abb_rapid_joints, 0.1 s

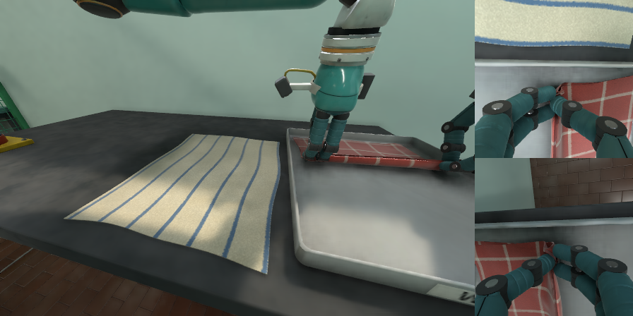R joints 89 80 -70 118 -103 75 62, 492 -268 35, 20 -2 -98, -98 1 -20, 0, tips 0 -8 143, 12 7 145, -12 7 145. L joints 104 29 -75 95 -108 88 89, 485 -52 31, 20 0 -98, 98 0 20, 0, tips 0 5 144, 12 -6 146, -12 -6 145. Torso joints 408. Base. Head 14 29. Camera 187 22 163, 85 22 -48, 24 -97 0
T_ROB_R: MoveAbsJ [88.7,80.3,-70.1,118.0,-103.0,75.2,62.1], vmax, fine, tool0;
T_ROB_R: g_MoveTo 0.0;
T_ROB_R: Set_thumb [0.0,-7.7,143.2];
T_ROB_R: Set_index [11.5,6.8,145.1];
T_ROB_R: Set_middle [-11.5,6.8,145.1];
T_ROB_L: MoveAbsJ [104.1,28.8,-74.6,95.1,-108.3,88.0,89.0], vmax, fine, tool0;
T_ROB_L: g_MoveTo 0.0;
T_ROB_L: Set_thumb [0.0,4.6,143.6];
T_ROB_L: Set_index [11.5,-6.0,145.7];
T_ROB_L: Set_middle [-11.5,-5.5,145.3];
Set_torso [407.8];
Set_base [0.0,0.0,0.0];
Set_head [14.2,28.5];

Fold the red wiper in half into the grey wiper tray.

T_ROB_R: MoveAbsJ [88.6,80.7,-70.1,118.6,-103.0,75.2,62.4], vmax, fine, tool0;
T_ROB_R: g_MoveTo 25.6;
T_ROB_R: Set_thumb [0.0,-26.7,145.2];
T_ROB_R: Set_index [11.5,25.4,146.1];
T_ROB_R: Set_middle [-11.5,25.4,146.1];
T_ROB_L: MoveAbsJ [104.1,28.9,-74.6,95.7,-108.3,88.2,89.4], vmax, fine, tool0;
T_ROB_L: g_MoveTo 23.7;
T_ROB_L: Set_thumb [0.0,25.6,145.1];
T_ROB_L: Set_index [11.5,-24.6,146.2];
T_ROB_L: Set_middle [-11.5,-25.2,146.3];
Set_base [0.1,0.2,0.0];
